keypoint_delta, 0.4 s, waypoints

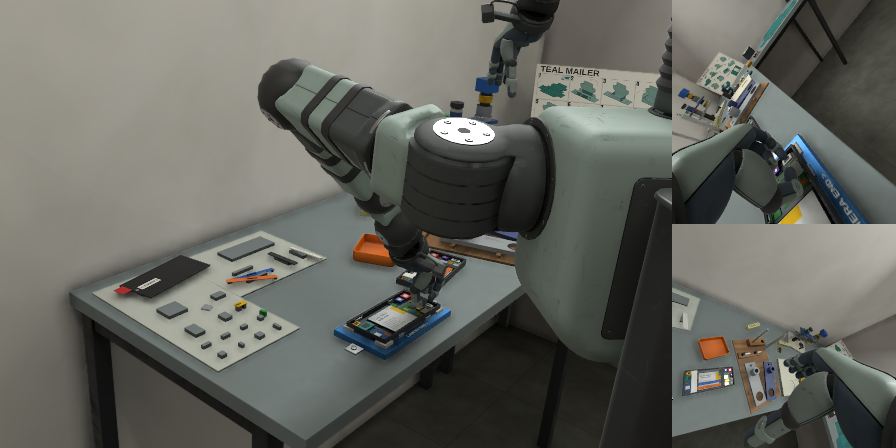R 289 216 1162, 0 100 0, -9 0 100, 81, tips 13 -10 103, 18 89 104, 3 90 105, -11 90 102. L 187 588 1075, 0 100 0, -63 0 -78, 5, tips 14 -26 90, 15 -52 92, 6 -36 62, -8 -34 56. Base. Camera 618, 2 38 92, 100 -5 0

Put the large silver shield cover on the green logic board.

R500500499 L500453499497500497503500504t500499500i500500500m500500500r500500500 B502500500
